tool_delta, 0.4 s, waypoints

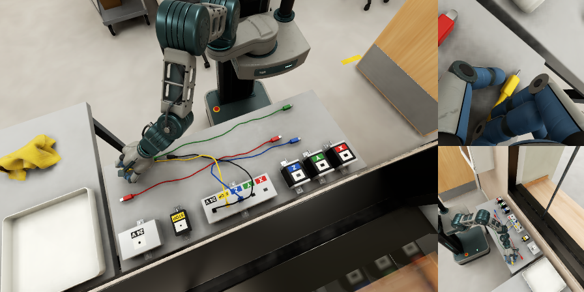R -363 700 204, -69 71 -17, -24 0 97, 27, tips 0 -24 157, -17 0 122, 0 22 158, 23 0 94. Base. Camera 717, -4 92 38, 100 4 0

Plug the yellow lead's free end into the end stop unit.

R500500500500500500473t500520496i492500486m500485495r501500504 B500500500
